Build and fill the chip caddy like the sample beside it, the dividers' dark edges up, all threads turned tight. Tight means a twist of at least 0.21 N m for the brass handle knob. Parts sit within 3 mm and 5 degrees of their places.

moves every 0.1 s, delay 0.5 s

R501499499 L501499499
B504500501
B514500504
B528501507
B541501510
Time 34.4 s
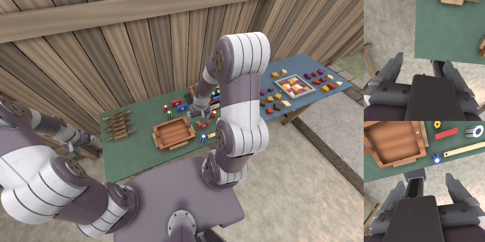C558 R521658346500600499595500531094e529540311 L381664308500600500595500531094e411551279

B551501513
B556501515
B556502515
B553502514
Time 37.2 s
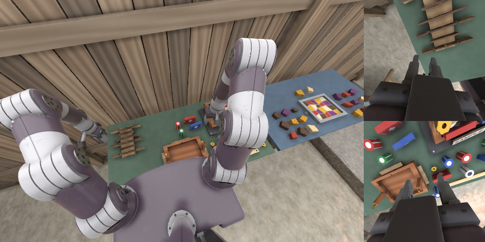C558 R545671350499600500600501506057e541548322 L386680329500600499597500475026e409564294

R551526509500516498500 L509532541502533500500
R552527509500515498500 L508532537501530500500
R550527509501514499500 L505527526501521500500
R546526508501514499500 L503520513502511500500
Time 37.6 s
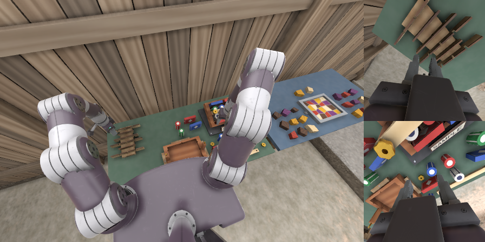C558 R566683355499600499599501484057e555559329 L390694347500600499573499432026e411581307

R532522505501510499500 L501510504502504500500
R517518502500505499500
R507510500
hold
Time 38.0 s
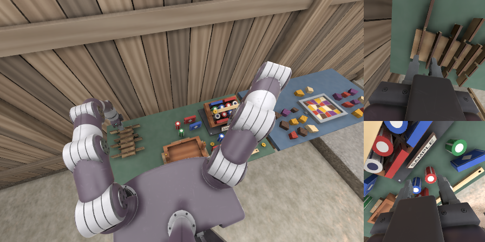C558 R587695359499600499593501463057e570572333 L393707363500600498537498407026e413601316

hold
hold
R499499499
hold
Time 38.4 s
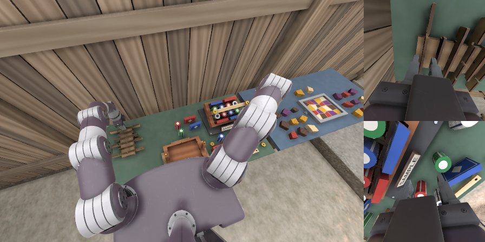C558 R598704361499600499588501452057e578584334 L393711366500600500531500405026e414609317

R499498499
R498498498 L499498498
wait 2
R500498499
hold
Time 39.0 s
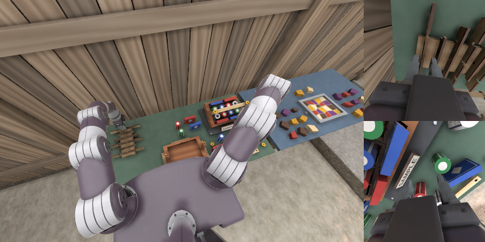C558 R599704361500600500588500452057e579585334 L394711366500600500531500405026e414608317

L499502499
L499507501
L499513501
L500518500
L500517499
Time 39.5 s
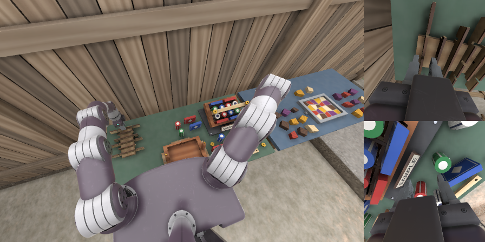C558 R599704361500600500588500452057e579585334 L394711365500600500531500405026e414608317

L500511499
L499505499501500501474
hold
L500500498
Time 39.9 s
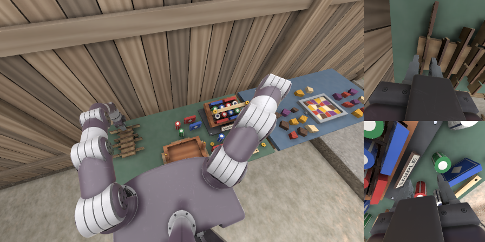C558 R599704361500600500588500452057e579585334 L393715366500600500531500405026e414612317

hold
hold
hold
hold
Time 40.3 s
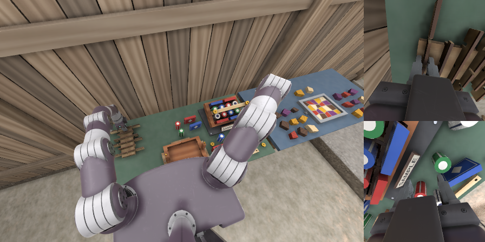C558 R599704361500600500588500452057e579585334 L393719366500600500531500405005e414617317

hold
L499492499
L500483498
L502469497
L508462494499500499500
L521465487
L534475479
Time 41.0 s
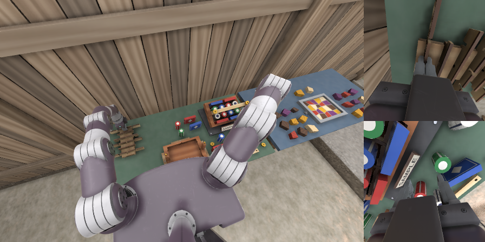C558 R599704361500600500588500452057e579585334 L393719366499600500531501405006e414617317

L543486474
L547494473
L549498473
L548499474
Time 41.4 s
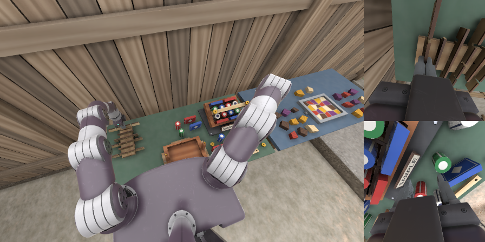C558 R599704361500600500588500452057e579585334 L395709365499600501531501405006e415605317

L549499475
L550499476500500500500
L551499478
L550499480
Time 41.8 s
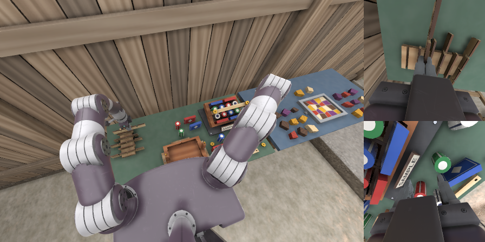C558 R599704361500600500588500452057e579585334 L411702356500600500531500405006e423589316

L551499481
L552499483
L553499485
L553499486
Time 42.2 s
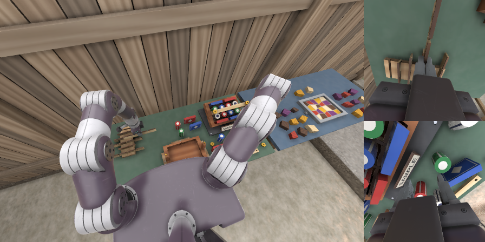C558 R598704361500600500588500452057e579585334 L432702347499600500531500405006e436583315

L553499488
L554500489
L554500490
L554500491
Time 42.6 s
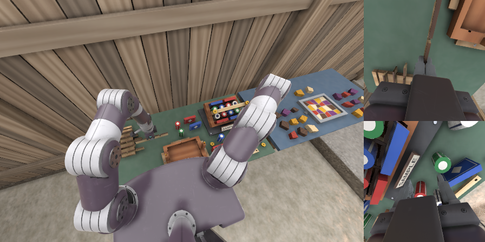C558 R598704361500600500588500452057e578585334 L453702339499600500531501405006e451580313

L553503492
L548508493
L533512495
L519513498500500499500
